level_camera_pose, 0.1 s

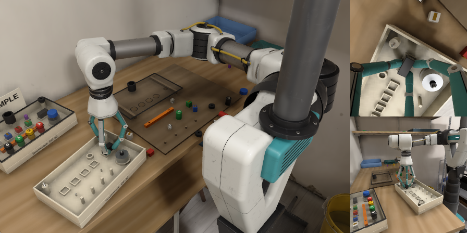R -202 666 648, -3 100 -2, 84 2 -54, 19, tips 0 -20 200, 13 7 199, -10 8 199. Base. Camera 711, 0 64 77, 100 0 0
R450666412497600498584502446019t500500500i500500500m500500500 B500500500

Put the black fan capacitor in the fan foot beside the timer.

R449667412497600498584501446021t500499500i501501500m498501500
